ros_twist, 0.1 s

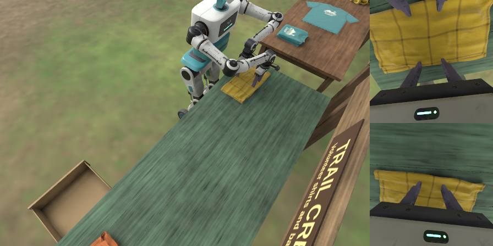R 477 12 851, 0 0 -100, -8 -100 0, 66. L 327 25 852, 0 0 -100, -8 -100 0, 65. Base. Camera 692 -1131 1965, -31 40 -86, 77 64 2

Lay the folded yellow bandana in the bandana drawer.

right_twist: {linear: {x: 0.007, y: -0.003, z: -0.073}, angular: {x: -0.10, y: 0.00, z: 0.00}}
right_gripper: {position: 0.066}
left_twist: {linear: {x: -0.008, y: 0.001, z: -0.070}, angular: {x: 0.04, y: 0.02, z: -0.08}}
left_gripper: {position: 0.065}
cmd_vel: {linear: {x: 0.000, y: 0.000}, angular: {z: 0.00}}
